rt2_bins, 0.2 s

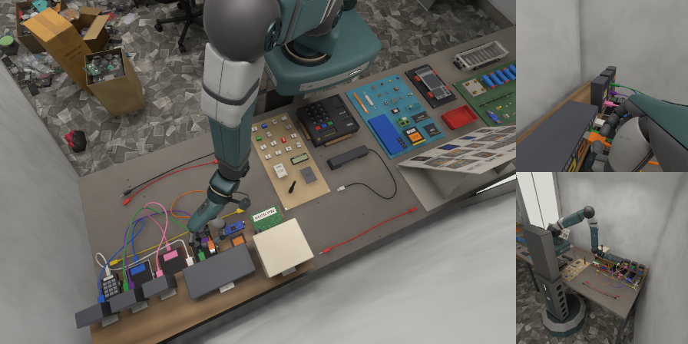R 398 -418 948, 62 -7 -78, -5 -100 6, 4, tips 20 33 107, 18 59 108, 6 45 63. Base. Camera 520 -355 1690, -33 18 -93, 40 92 3

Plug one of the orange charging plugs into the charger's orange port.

0 127 127 114 125 131 131 255 128 128 128 128 128 128 128 128 128 128 128 128
